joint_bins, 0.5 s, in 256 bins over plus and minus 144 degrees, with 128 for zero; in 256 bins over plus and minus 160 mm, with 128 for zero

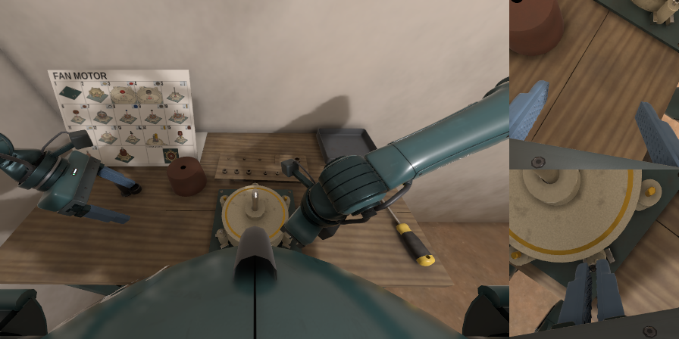R joints 110 34 -121 143 -109 58 64, 286 -83 95, 16 18 -97, 74 -67 0, 7. L joints 106 95 -112 128 -73 64 -44, 335 290 131, 14 -49 -86, -95 -30 2, 88. Torso joints 385. Base. Head 0 49. Camera 108 0 491, 66 0 -75, 0 -100 0

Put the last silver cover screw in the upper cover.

126 128 127 127 125 128 129 0 128 128 128 128 128 128 128 203 128 128 128 128 128 128
